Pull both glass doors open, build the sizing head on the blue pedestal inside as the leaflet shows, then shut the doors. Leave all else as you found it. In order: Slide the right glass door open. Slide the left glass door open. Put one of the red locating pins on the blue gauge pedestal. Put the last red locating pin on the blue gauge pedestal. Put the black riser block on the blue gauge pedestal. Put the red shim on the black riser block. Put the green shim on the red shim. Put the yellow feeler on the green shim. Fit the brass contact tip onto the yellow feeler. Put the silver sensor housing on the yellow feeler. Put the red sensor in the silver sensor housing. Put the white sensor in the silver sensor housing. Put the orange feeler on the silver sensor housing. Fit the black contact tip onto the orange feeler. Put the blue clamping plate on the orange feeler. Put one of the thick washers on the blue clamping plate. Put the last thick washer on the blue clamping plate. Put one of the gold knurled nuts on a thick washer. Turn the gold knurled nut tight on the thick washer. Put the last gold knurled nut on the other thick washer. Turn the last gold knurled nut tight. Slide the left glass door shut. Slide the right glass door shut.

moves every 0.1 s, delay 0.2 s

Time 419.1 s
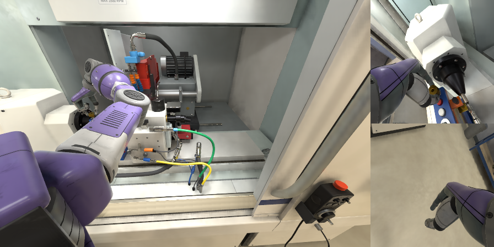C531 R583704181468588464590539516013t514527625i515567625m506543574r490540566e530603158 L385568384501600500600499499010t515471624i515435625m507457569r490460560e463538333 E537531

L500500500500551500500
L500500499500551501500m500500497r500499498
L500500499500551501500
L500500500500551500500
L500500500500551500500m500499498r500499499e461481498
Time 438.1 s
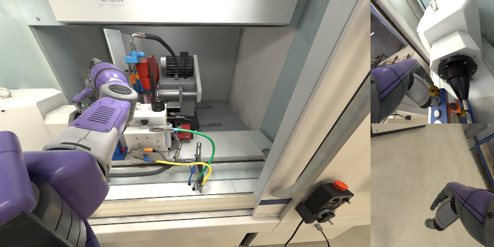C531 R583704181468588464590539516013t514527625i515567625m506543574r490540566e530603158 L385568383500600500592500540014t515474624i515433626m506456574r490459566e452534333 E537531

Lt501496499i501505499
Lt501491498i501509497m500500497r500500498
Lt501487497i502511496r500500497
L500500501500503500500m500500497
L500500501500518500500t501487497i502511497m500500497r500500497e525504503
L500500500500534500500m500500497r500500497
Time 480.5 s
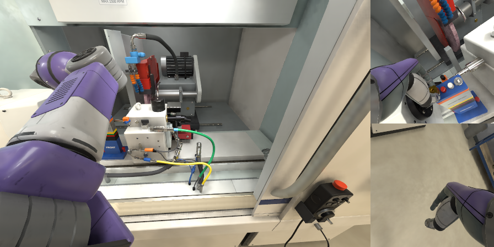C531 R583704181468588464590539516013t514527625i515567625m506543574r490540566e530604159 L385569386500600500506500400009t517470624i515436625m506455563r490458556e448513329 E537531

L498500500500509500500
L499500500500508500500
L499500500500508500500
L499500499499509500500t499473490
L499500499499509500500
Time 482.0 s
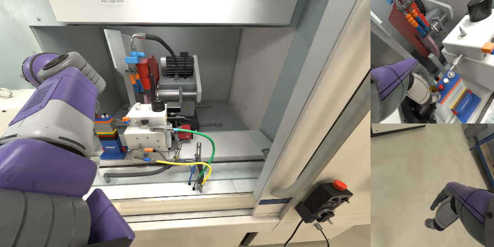C531 R583704181468588464590539516013t514527625i515567625m506543574r490540566e530604159 L385569386501600500465500406008t520469624i518437626m506455562r490457556e434516326 E537531

L499500500500503500500t494474490i502527488
L498500500500503500500
L498500500500503500500
L497500500500503501500
L497500500500503501500
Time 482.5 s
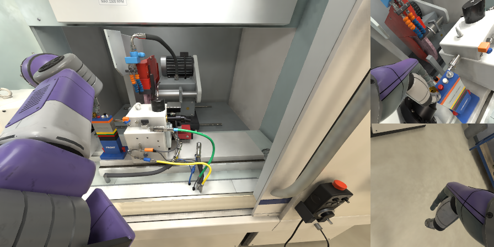C531 R583704181468588464590539516013t514527625i515567625m506543574r490540566e530604159 L386569386501600500460500409008t519469624i515437625m506455562r490457556e432517325 E537531

L497500500500502500500
L497500500500502500500
L497500501500503500500t493475490
L497500501500505501500
L497500501500507500500
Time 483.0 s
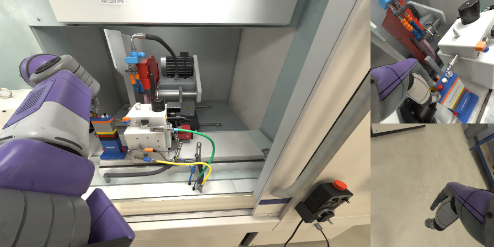C531 R583704181468588464590539516013t514527625i515567625m506543574r490540566e530604159 L386569386501600499455500411008t520469624i515437625m506455562r490457556e430518324 E537531

hold
hold
L499501500500500500500t490475490i505528488
hold
hold
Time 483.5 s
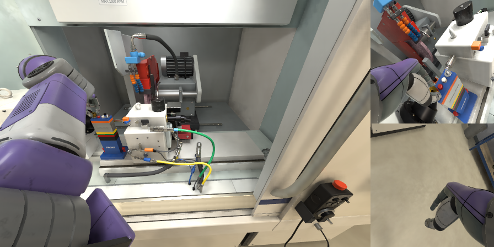C531 R583704181468588464590539516013t514527625i515567625m506543574r490540566e530604159 L386569386501600499450500413008t520469624i515437625m506455562r490457556e427519323 E537531

hold
Li503524489
L498501501500500500500
hold
Lt502475490
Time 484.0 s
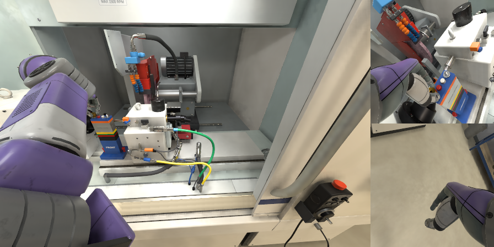C531 R583704181468588464590539516013t514527625i515567625m506543574r490540566e530604159 L386569386502600499450500414006t516469624i515440625m506455562r490457556e428519324 E537531

hold
Lt502477491i504521491
Lt500489497i502510497
Lt498500500i500499500
Lt498501500
Lt498502500i499499500
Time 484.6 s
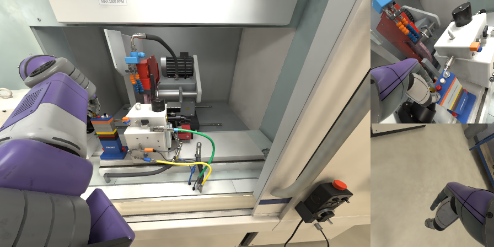C531 R583704181468588464590539516013t514527625i515567625m506543574r490540566e530604159 L387569386502600499449500414007t518469624i516439625m506455562r490457556e428519324 E537531

Lt498502500i499499500
Lt498503500i499497500
Lt498509500i500490500m500501505r500502504
Lt498511500i500488500m500501504r500501505
Lt499507500i500491500m500501508r500500507
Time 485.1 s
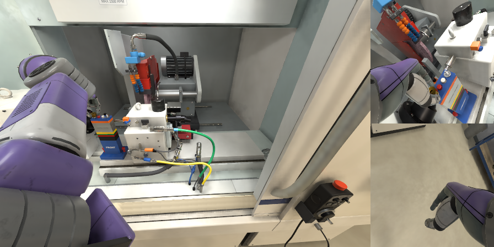C531 R583704181468588464590539516013t514527625i515567625m506543574r490540566e531604159 L386569386501600499450500414015t516475624i515433625m506455563r490458556e428519323 E537531

Li500497500m500501507r500501506
Lt500499500i500501500m500500506r500501505
Lm500500503
L500500501500488500500
L499499501500472500500m500500501
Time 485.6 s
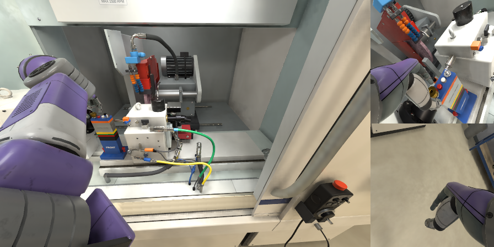C531 R583704181468588464590539516013t514527625i515567625m506543574r490540566e531604159 L386569386501600499450500414025t515481624i515425625m506457573r490459565e428519323 E537531

L499498501500459501500
L500497500500452501500e554489513
L500498500500446501500
L500498499499443500500
L500499500499444500500
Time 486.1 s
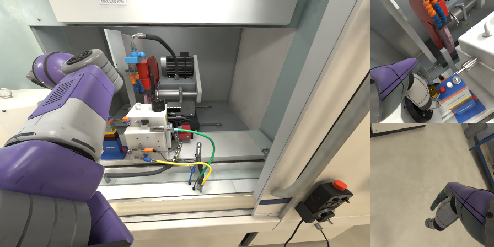C531 R584704181468588464590539516013t514527625i515567625m506543574r490540566e531604159 L386568386502600500518500402024t515481624i515426625m506457574r490459566e452514330 E537531

L500499501500446501500e538524506
L500499501500448501500
L500498500500463501500
L499499500500483501500
hold
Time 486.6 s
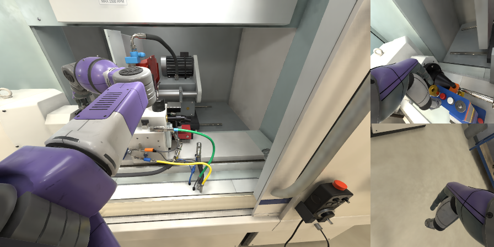C531 R583704181468588464590539516013t514527625i515567625m506543574r490540566e530604159 L386568386501600502587500451024t515481624i515426625m506457574r490459566e468525332 E537531

hold
hold
Lt500502501i500497501m500500502
Lt500510501i501490501m499501513
Lt500520501i505478501m498486536
Lt500525499i505475499m498455547
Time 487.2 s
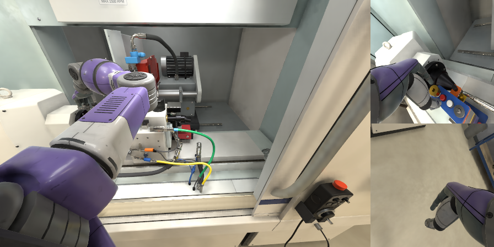C531 R583704181468588464590539516013t514527625i515567625m506543574r490540566e531604159 L386567386501600502589500454029t515484625i515422626m506458578r490459566e468526333 E537531

Lt500522497i506481497m501443535
Li505490497m502453515
Li503496499m502475502
Lm501490500
Lm500496499
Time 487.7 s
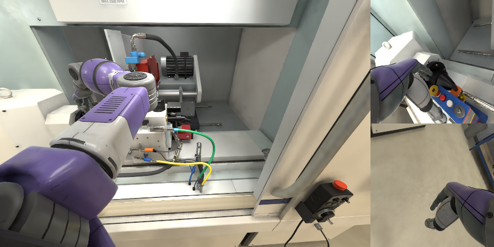C531 R583704181468588464590539516013t514527625i515567625m506543574r490540566e531604159 L386567386501600502589500454096t515511623i523394624m506398626r490459566e468526333 E537531

Lt500492501i500505501m500501499
Lt500486502i500511501m500508500
Lt500483501i500512500m500512500
Lt500486500i500512500m500512500
Lt500488500i500512500m500512500
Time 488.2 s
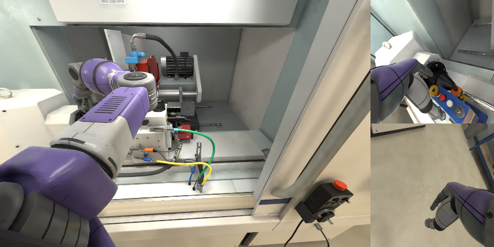C531 R583704181468588464590539516013t514527625i515567625m506543574r490540566e531604159 L386567386501600502589500454081t515499624i523405625m506402625r490459566e468526333 E537531

Lt500487500i500513500m500512500
Lt500486500i500512500m500512500
Li500512500m500512500
Lt500498500i500505500m500512500
Lt500499500i500505500m500505500
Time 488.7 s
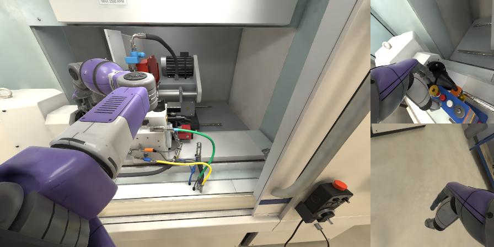C531 R583704181468588464590539516013t514527625i515567625m506543574r490540566e531604159 L386567386501600502589500454042t515480624i523424625m506421625r490459566e468526333 E537531

Lt500498500m500505500
Lt500495499i500504499m500501499
Lt499500500i500501500m500502500
Lt500497500i500502500m500502500
Lt501491499i500504500m500505499r500500498
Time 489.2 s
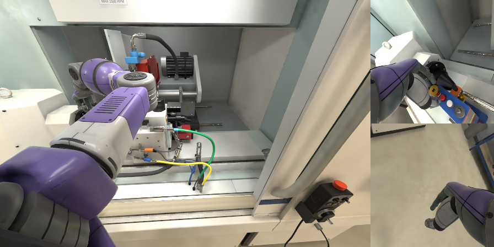C531 R583704181468588464590539516013t514527625i515567625m506543574r490540566e531604159 L386567386501600502589500454033t515477624i523429625m506428625r490459566e468526333 E537531

L500501500t500499500i501500500m500501500r500501500
L500502501t500503500m500499500
L499503501r500500502
L499503501i500499500
hold
L500501501
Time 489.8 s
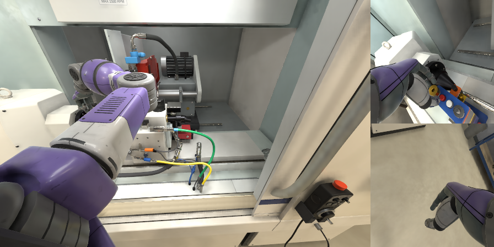C531 R583704181468588464590539516013t514527625i515567625m506543574r490540566e531604159 L385568386501600502589500454032t515477624i524430625m506430625r490460566e468527333 E537531

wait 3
Lt500496500i500504500m500504500
hold
Lt500496500i500504500m500504500
Lt500497500i500504500m500504500
Lt500497500i500504500m500504500
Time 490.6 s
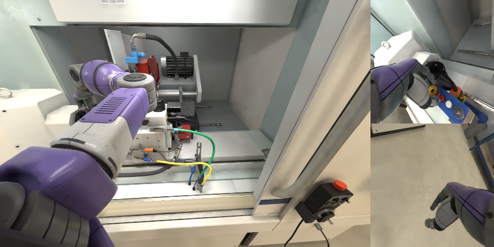C531 R583704181468588464590539516013t514527625i515567625m506543574r490540566e531604159 L385569387501600502589500454026t515474624i524433625m506433625r490459566e468527333 E537531

Lt500497500i500504500m500499500
Lt500502500i500505500m500499500
Lt500497499i499501499m500503499
Lt501486497i499506498m500508498r500500498
Lt501484496i498507498m500509497r500500497
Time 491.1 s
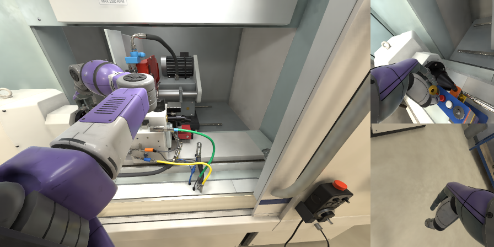C531 R583704181468588464590539516013t514527625i515567625m506543574r490540566e531604159 L385569387501600502589500454021t515472624i524437625m506435625r490459566e468527333 E537531

L500500499499502500500t501482495i499508498m500509497
L500500500500505500500t501482494i498509497m499510496r500500497
L500500500500508500500r500500497
L500500500500510500500t501481494
L500500500500510500500i499510497r500500497
L500500500500510500500t501481493
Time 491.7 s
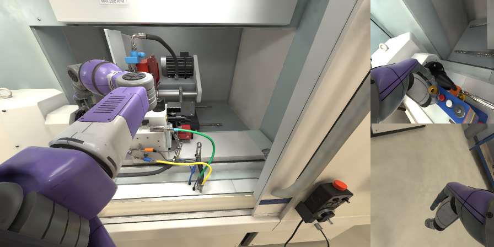C531 R583704181468588464590539516013t514527625i515567625m506543574r490540566e531604159 L385569387501600501585500447018t516470624i523437625m506436625r490459561e467525333 E537531

L500500500500510500500t500479493i499511496m500510496r500499497
L500500500500510500500t499476491i498512495m500511495r500499497
L500500500500510500500t498475490i498513495m500512495e496490498
L501500501500510500500r500499498
L501499501500510500500
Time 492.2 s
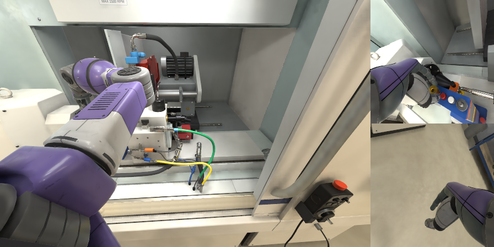C531 R583704181468588464590539516013t514527625i515567625m506543574r490540566e531604159 L385569387501600501576500435018t518470624i524437625m505437625r490459558e466523332 E537531

L501499501500510500500t496476491r500499499
L501500501500509500500
L500500501500507500500t494476491
L500499501500505500500
L500499501500504499500
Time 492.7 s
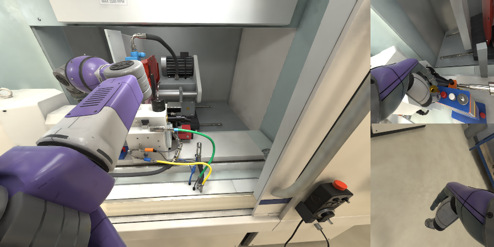C531 R584704181468588464590539516013t514527625i515567625m506543574r490540566e531604159 L385569387500600501563500422016t520469624i524438625m505437625r490457556e463519332 E537531

L500500500500504500500t493476490i498511496
L500500499500504500500
L500500500500505500500
L499500500500507500500t492476491i498510497
L499500500500508500500
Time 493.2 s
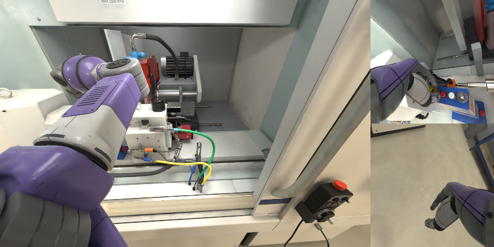C531 R583704181468588464590539516013t514527625i515567625m506543574r490540566e531604159 L386569387501600501558500418016t519469623i524439624m505437625r490457556e462518331 E537531

L499500500500506500500
L499500499500505500500t490476490
L499500499500504500500
L499500499500504500500
L499500499500504500500
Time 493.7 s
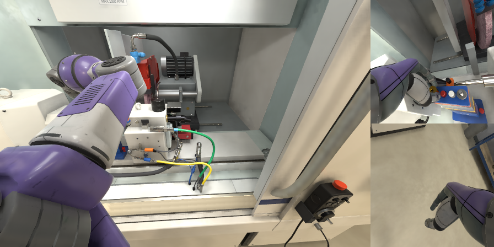C531 R583704181468588464590539516013t514527625i515567625m506543574r490540566e531604159 L386569387501600501549500413015t519469624i524440625m505437625r490457556e460517331 E537531

L498500499500504500500t488477490
L498500500500504500500
L499500500500504500500
L498500499500504500500
L498500499500504500500
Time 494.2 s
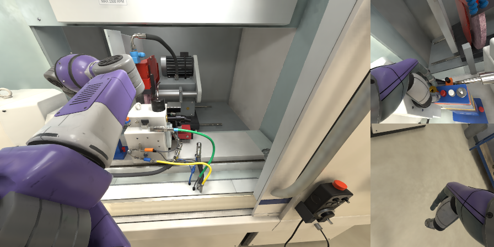C531 R583704181468588464590539516013t514527625i515567625m506543574r490540566e530604159 L386569387501600501544500410015t519469624i524440625m505437625r490457556e459516331 E537531

L498500499500504500500
L498500499499504500500e494495498
L499500500500499500500i499508497m501513494e501500500
hold
hold
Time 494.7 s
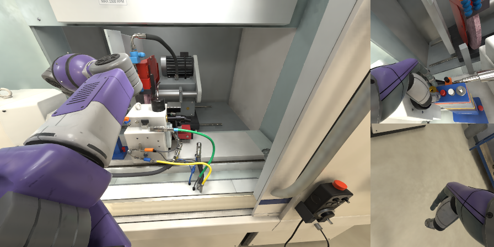C531 R584704181468588464590539516013t514527625i515567625m506543574r490540566e531604159 L386569387501600501539500408015t519468624i524440624m504437625r490457556e458515331 E537531

hold
hold
Lt493486495i499504499m501508497
Lt498498500i500501500m500502500
Lt500501500i500499500m500499500
Lt499501500i500499500m500499500
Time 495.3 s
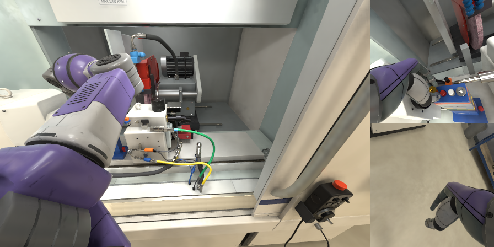C531 R583704181468588464590539516013t514527625i515567625m506543574r490540566e530604159 L386569387501600501542501409016t520469624i524440625m505436625r490457556e458516331 E537531

Lt499502500i500498500m500498500
Lt498502500i500497500m500497500
Lt497508500i500490500m500492500r500501503
Lt496510500i499490500m501493500r500502506
Lt496507500i499492501r500502508
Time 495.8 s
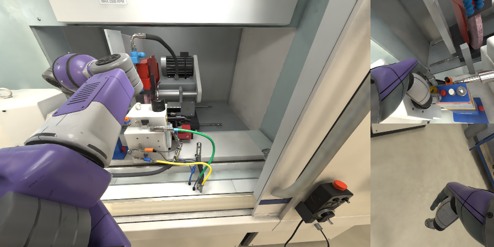C531 R583704181468588464590539516013t514527625i515567625m506543574r490540566e531604159 L386569387501600501541501409025t519474624i525435625m504432625r490457556e458516331 E537531

hold
Lt499500500m501500500r500500504
Lm501500500
Lr500500502
hold
hold
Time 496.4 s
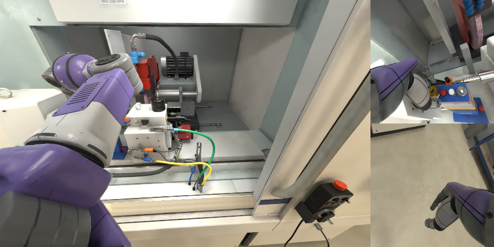C531 R583704181468588464590539516013t514527625i515567625m506543574r490540566e531604159 L386569387501600501541501409038t515480624i524427626m506427625r490459566e458516331 E537531

L500487496
L501474491
L501469480
L501474471
L500479470
L500483476
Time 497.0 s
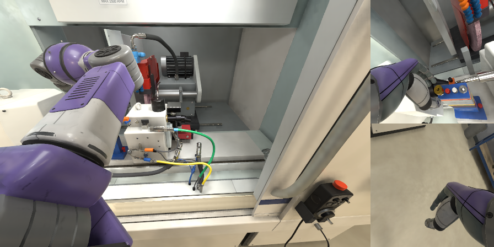C531 R583704181468588464590539516013t514527625i515567625m506543574r490540566e530604159 L386558379501600501541501409038t515480624i524427626m506427625r490459566e461510329 E537531

L500491486
hold
hold
hold
L494501485500495500500t500499500
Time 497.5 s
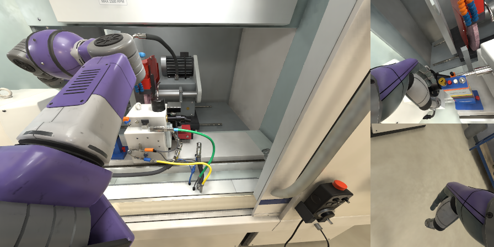C531 R583704181468588464590539516013t514527625i515567625m506543574r490540566e531604159 L386553373501600501541501409038t515480624i524427626m506427625r490459566e463506328 E537531

L488502468500490500500e503495498
L483503454500486500500e502494497
L480504447499483500500e499496498
L478506444499482500500e496498499
L478507444499482500500
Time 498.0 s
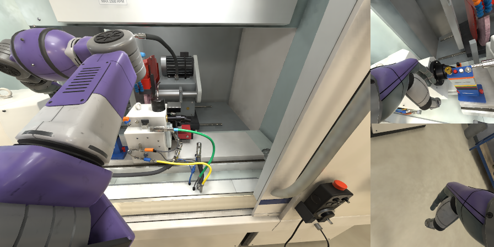C531 R584704182468588465591539516013t514527625i515567625m506543574r490540566e531604159 L380555357501600502557501418037t515479624i524427626m506427625r490459566e463505327 E537531

L478507444499481500500
L477507443499481500500
L478508444499481500500
L478509445499482500500
L478509445499483500500e474501497
